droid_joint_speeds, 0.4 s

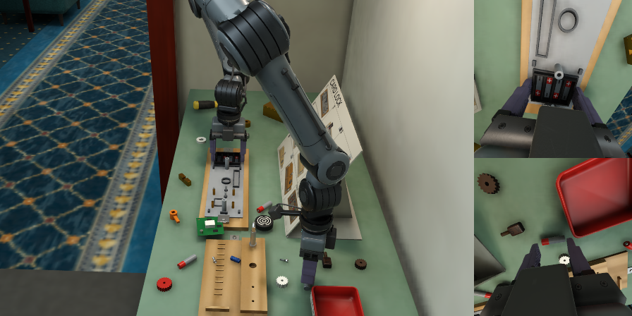R joints 53 43 -119 58 -31 0 124, 391 -436 43, -1 -2 -100, -18 -98 2, 51. L joints 10 18 -73 81 -34 -61 14, 194 29 36, -1 -1 -100, -100 0 1, 77. Torso joints 742. Base. Camera 230 -1237 849, -1 84 -54, 100 2 2

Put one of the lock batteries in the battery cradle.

[-0.05, 0.04, 0.01, -0.01, 0.10, 0.08, -0.06, 0.40, 0.00, 0.00, 0.00, 0.00, 0.00, 0.00, 0.00, 0.18, 0.000, 0.000, 0.000, 0.000]
